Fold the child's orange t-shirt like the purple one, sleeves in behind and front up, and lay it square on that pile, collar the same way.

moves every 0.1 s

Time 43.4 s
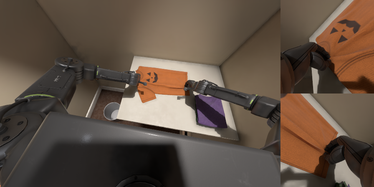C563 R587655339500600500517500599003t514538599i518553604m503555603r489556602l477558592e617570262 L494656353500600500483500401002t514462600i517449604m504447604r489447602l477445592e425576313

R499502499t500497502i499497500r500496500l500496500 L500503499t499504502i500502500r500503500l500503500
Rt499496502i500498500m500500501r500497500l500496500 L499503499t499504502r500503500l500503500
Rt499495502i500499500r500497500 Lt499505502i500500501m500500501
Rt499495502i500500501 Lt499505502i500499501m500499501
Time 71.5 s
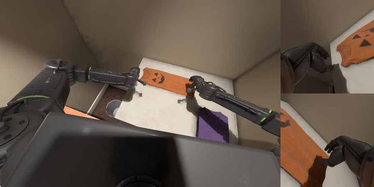C563 R588637339505596528516471594028t513519604i518560605m503560605r489560602l477562592e621573246 L494637356505596529484529406028t512481604i517441605m503440605r489440602l476438592e418575310

hold
hold
Le497515491
Le495528483
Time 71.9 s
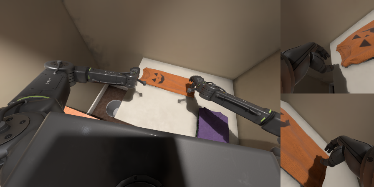C563 R588638339504596528516471595028t513519604i518560605m503560605r489560602l477562592e621573246 L494637356505596529484529406028t512481604i517441605m503440605r489440602l476438592e417576310

Le494537476
Le496540473
Le499540471
Le503540469
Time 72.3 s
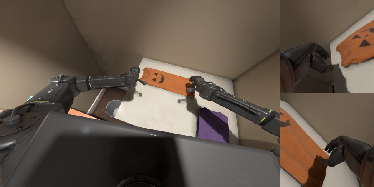C563 R588637339505596528516471595028t513519604i518560605m503560605r489560602l477562592e621573246 L494637356505596528484529406028t512481604i517441605m503440605r489440602l476438592e416588302

R499499500500499500500t500495500i500505500m500505500r500505500l500505500 L500499499501501500500t500504500i500496500m500496500r500496500l500496500e505535472
R497498501500497500500t500490500i500510500m500510500r500510500l500510500 L502499498501504501500t500510500i500490500m500490500r500490500l500491500e504522482
R495497504499494499500 L506498497500507501500l501493500
R494495506498492499500 L510496497500509501500l501495500
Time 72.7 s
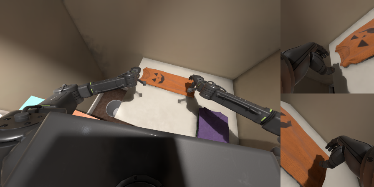C563 R587637340504596528512472595046t513511604i518569605m503569605r489569602l477571592e621573247 L496636355505596528479529406045t512489605i517432605m503431605r489431602l477430592e417597295

R493495507498491499500 L513495496499512502500
R492494508498489499500 L514495495499514502500
R491493509498488499500 L516494495499515502500
R490492510498486498500 L517493494498517502500
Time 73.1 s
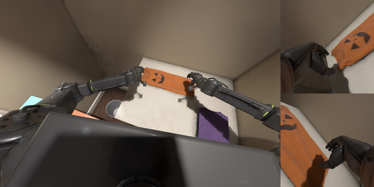C563 R584635343502597526500474597048t513509604i518570605m503569605r489570602l477571592e621571249 L501635354507596526464527410047t512491604i517431605m503430605r489430602l477429592e417595297

R489492511497485498500 L519492494498518503500
R489492512497484498500 L521492494498520503500
R488492513497484498500 L522492494498521503500
R488491514497483498500 L523492493498522503500
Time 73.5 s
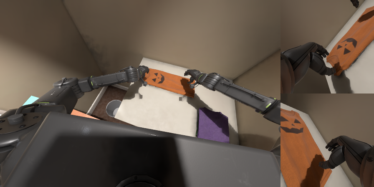C563 R581633347500597522482478596048t513509604i518570605m503569605r489570602l477571592e621568254 L508633352508597522444523420047t512491604i517431605m503430605r489430602l477429592e418592300

R487491514497482498500 L524491493497523503500
R486490515496481498500 L526490493497524504500e511479520
R486490515496480498500 L526490493497524504500e514477521
R486489516496480498500 L527490492497525504500e516476521
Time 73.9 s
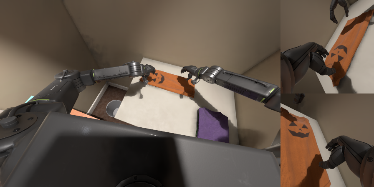C563 R576631352498598517461483590048t513509604i518570605m503569605r489570602l477571592e619562262 L516630350509598517424518437047t512491604i517431605m503430605r489430602l477429592e422586306

R487489516496480498500e485468535 L527490492497525504500e518476521
R487488516497481497500e484477531 L527490492497525503500e521476520
R487488516497481497500e485491524 L527489492498525503500
R485488516497480497500e484505522 L527489492498525503500
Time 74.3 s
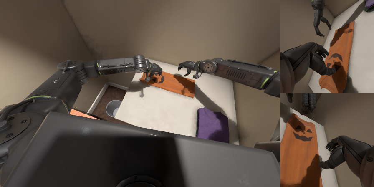C563 R573628357498599513442488580048t513509604i518570605m503569605r489570602l477571592e614554271 L526628347508599511409512461047t512491604i517431605m503430605r489430602l477429592e428579313

R484489515496480498500 L527490492498525504500
R484490514496480499500 L526491493497524504500
R485490514496481499500 L526491493497523504500
R486491513497481498500 L525491493498523504500
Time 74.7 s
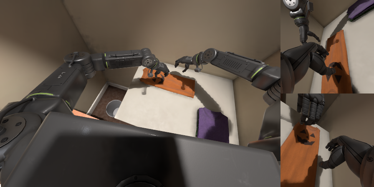C563 R568625362497600507425493566048t513509604i518570605m503569605r489570602l477571592e609557277 L534625345506600506401507487047t512491604i517431605m503430605r489430602l477429592e437572317

R486491513497482498500 L524491492498522503500
R487491512498483498500 L522491493498521503500
R487492511497485498500 L521491493498519503500
R488493510498486499500 L519492493498518502500
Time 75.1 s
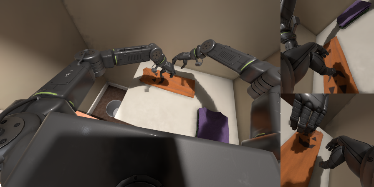C563 R564623366498600504415496552048t513509604i518570605m503569605r489570602l477571592e602560284 L541623343503600503400503508047t512491604i517431605m503430605r489430602l477429592e448571318

R489493510498487499500 L518493493498517502500
R491494509498488498500 L516494494499515502500
R491494508498490498500 L514495495499513502500
R492494506498491498500 L512495496499511502500
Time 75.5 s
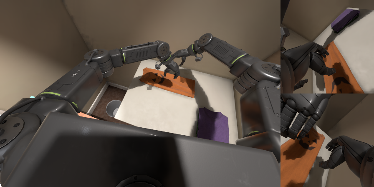C563 R561621369499600501408499538048t513509604i518570605m503569605r489570602l477571592e594560290 L547621341501600500404501527047t512491604i517431605m503430605r489430602l477429592e457570318

R493495504499493499500 L509495496499509501500
L505497497500506501500
R497498500 L502498498
hold
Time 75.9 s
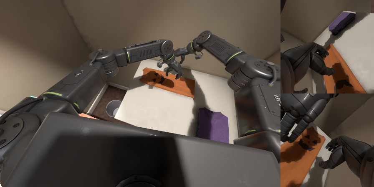C563 R560620371500600500406499534048t513509604i518570605m503569605r489570602l477571592e589560293 L549620341500600500406500534047t512491604i517431605m503430605r489430602l477429592e462569317

hold
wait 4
R498499497
hold
hold
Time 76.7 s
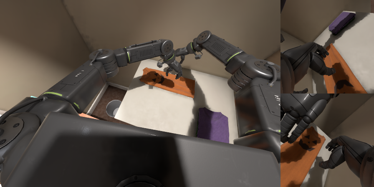C563 R560620371500600500406500534048t513509604i518570605m503569605r489570602l477571592e589560293 L550620341500600500406500534047t512491604i517431605m503430605r489430602l477429592e463569317

hold
hold
R499502499e495502503 L499502499e502502500
R499508499e495508503 L499509499e502509500
R499517499e495518503 L499518499e502518500
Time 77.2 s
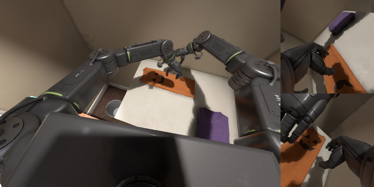C563 R560620371500600500406499534048t513509604i518570605m503569605r489570602l477571592e589560293 L550620341500600500406500534047t512491604i517431605m503430605r489430602l477429592e463569317

R499526498e495527503 L499527499e502526499
R499532498e494532503 L499532499e502530499
R499532498e494532503 L499532498e502531499
R499530498e494531503 L499530498e502530499
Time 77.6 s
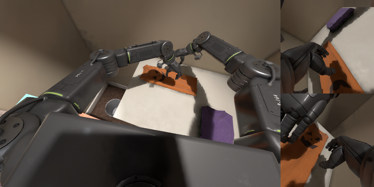C563 R560621371500600500406500534048t513509604i518570605m503569605r489570602l477571592e589562293 L550621341500600500406500534047t512491604i517431605m503430605r489430602l477429592e463571317

R499526498e495528502 L498526498e501527499
R499522498e496525502 L498522499e501524500
R499521498e496524502 L499522499e501524500
R499522499e496525502 L499522499e502524500
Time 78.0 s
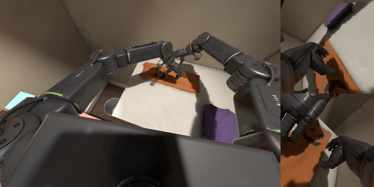C563 R560622371500600500406500534048t513509604i518570605m503569605r489570602l477571592e589561293 L549622341500600500406500534047t512491604i517431605m503430605r489430602l477429592e463570317

R499519499e497524502 L499520499e501523501
R499512499e498518502 Le501517501
R499505498
hold
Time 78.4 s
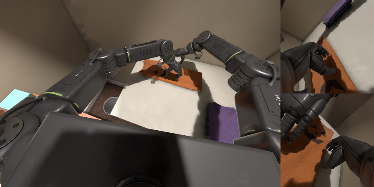C563 R560620371500600500406500534048t513509604i518570605m503569605r489570602l477571592e589560293 L549620341500600500406500534047t512491604i517431605m503430605r489430602l477429592e463569317

hold
hold
hold
L499501499
R498501499 L499502499
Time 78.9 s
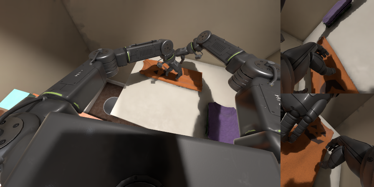C563 R560620371500600500406500534048t513509604i518570605m503569605r489570602l477571592e589560293 L549620341500600500406500534047t512491604i517431605m503430605r489430602l477429592e463569317

R498503499 L499504499
R499505499 L499505499
R499506499 L499506499
R499507499 L499507499
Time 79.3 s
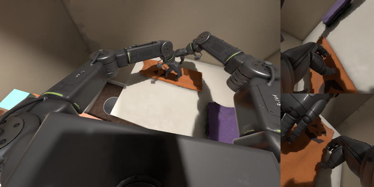C563 R560622371500600500406500534048t513509604i518570605m503569605r489570602l477571592e589561293 L550622341500600500406500534047t512491604i517431605m503430605r489430602l477429592e463570317

R499506499 L498507498
R499506499500499499500 L498507498
R499506499 L498507499
R499507499 L499507499
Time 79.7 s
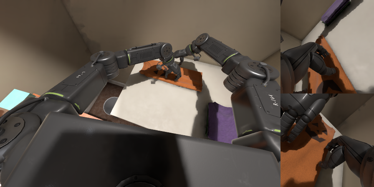C563 R560624371500600500406500534048t513509604i518570605m503569605r489570602l477571592e587562294 L549624341500600500406500534047t512491604i517431605m503430605r489430602l477429592e463571317

R498507498500500500500 L499507499
R499507498 L499506499
R499506498 L499506499
R499506498 L499506499
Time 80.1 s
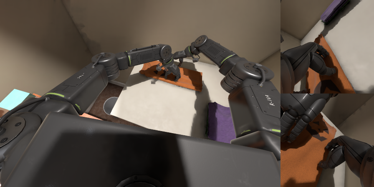C563 R560627371500600500406500533048t513509604i518570605m503569605r489570602l477571592e586564294 L549627341500600500406500534047t512491604i517431605m503430605r489430602l477429592e464572316

R499506498 L499507499
R499506498 L499507499
R499506498 L499507498
R499506498 L499506498
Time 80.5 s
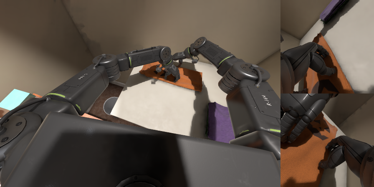C563 R560629371500600500406500533048t513509604i518570605m503569605r489570602l477571592e585565294 L549629341500600500406500534047t512491604i517431605m503430605r489430602l477429592e464574315

R499506498 L499506498
R499506499 L499506499
R499507498 L499507499
R499499498 L499499499
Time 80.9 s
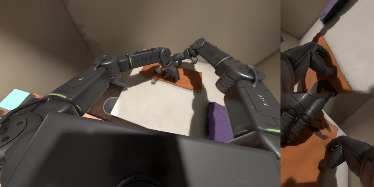C563 R560630372500600500406500533048t513509604i517569605m503569605r489570602l477571592e583566296 L550631341500600500406500534048t512491604i517431605m503431605r489430602l477429592e465575315

Lt501500500i501499500
hold
Rm500501501
Ri500500501 Lt501500500
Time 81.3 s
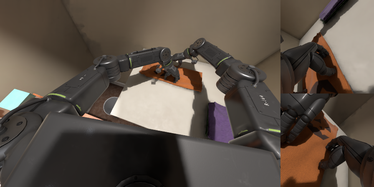C563 R560630371500600500406500533048t513509604i518570605m503569605r489570602l477571592e584566295 L550630341500600500406500534048t512491604i518431605m503431605r489430602l477429592e465574315

hold
Lm500499501
R499501499 L499501500
L499502499
R499502498
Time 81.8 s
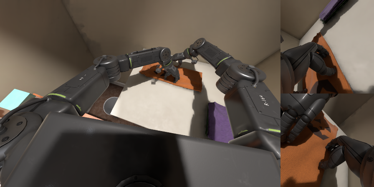C563 R560630371500600500406500533048t513509604i518569606m503570605r489570602l477571592e583566295 L550630341500600500406500534048t513491604i518430605m503430606r489430602l477429592e465575315

Ri500501499 L499502499
R499502498499500499500
Rt500502500i500499500m500499500r500498500l500499500 L499503499t500499500m500501500r500502500l500502500
Rt501511499i500495500m500497499r500494500l500494500 Lt500489499i500505500m500503499r500506500l500506500
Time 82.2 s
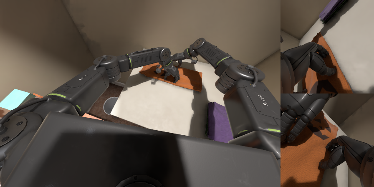C563 R560630371500600500406500533047t513509604i517569605m503569605r489569602l477570592e583566295 L550630341500600500406500534047t513491604i518431605m503431605r489431602l477430592e465575315

Rt501521497i500490499m500494499 Lt501480497i499510499m500505499
R500503498500500500500t502526494i500486498m500492499r500495500l500495500 Lt502476495i499513498m500507499r500505500l500504500
Rt501516497m500493500r500494500l500495500 Lt501484497m500507500r500505500l500505500
Rt500504500i500494500m500495500r500493500l500493500 L499502500t500496500i500506500m500505500r500506500l500506500
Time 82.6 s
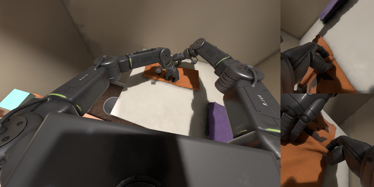C563 R560631371500600500406500533014t514533600i517558604m503561604r489562602l477564592e583566295 L550631341500600500406500534017t514469601i517441604m503438604r489438602l477436592e465575315

Rt499496502m500497500r500493500l500493500 L499502500t500503502i500503501m500503501r500506500l500506500
Rt499495502i500499501m500498501r500494500l500494500 L498503500t500505502m500502501r500505500l500505500
Rt499495502m500498501r500496500 Lm500502501r500505500l500504500
R500503499t499495502r500497500l500497500 Lt499504501i500501500l500503500
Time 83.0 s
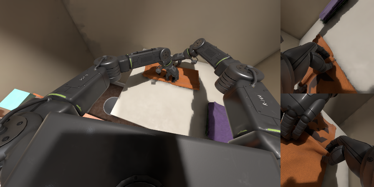C563 R560630372500600500406500533016t513528603i517556605m504557605r489554602l477556592e583566296 L550631341500600500406500534018t513473603i517443605m503442605r489445603l477444592e465575315

L498503500
Rt500494501i500502501m500501501r500502500l500502500 Lt499505501i501498500m500499500r500498500l500498500
Rt500491501i500506501m500505501r500508500l500508500 Lt500509502i501495501m500495501r500493500l500493500
Rt500489501i500508501m500507501r500509500l500510500 Lt500511502i500493501m500494501r500491500l500491500
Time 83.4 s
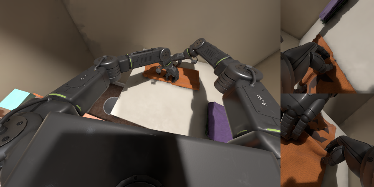C563 R560630372500600500406500533023t513522604i517557605m504559605r489558602l477560592e582567296 L550631341500600500406500534024t513478604i518441605m503440605r489442603l477440592e465575316

Rt500490500i500508500m500507500r500508500l500508500 Lt500510501i500493501m500494501r500492500l500492499
Rt500491500i500508500m500506500r500505500 Lt500509500i500494500m500495500
Rt500493500i500507500m500505500 Lt500508500i500495500m500496500l500498500
R499503498t499494501 Lt500507500
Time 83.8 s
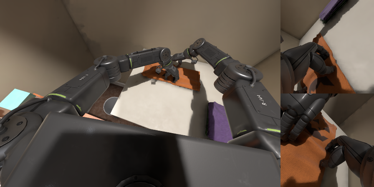C563 R560630372500600500406500533038t513514604i517564605m504565604r489564602l477566592e582567296 L550630341500600500406500534037t512485604i517436605m503436605r489435603l477434592e465575316

Rt500500501i500501501m500499501r500498500l500499500 Lt500501500i500498500r500502500l500502500
Rt501513498i500495499m500498500r500495500l500495500 L499503499t501489499i500505500m500502500r500505500l500506500
Rt502527493i500487498m500494499 Lt502475494i500512498m500506499
Rt504537485i500480495m500490497r500497500 Lt504465487i500519495m500509498
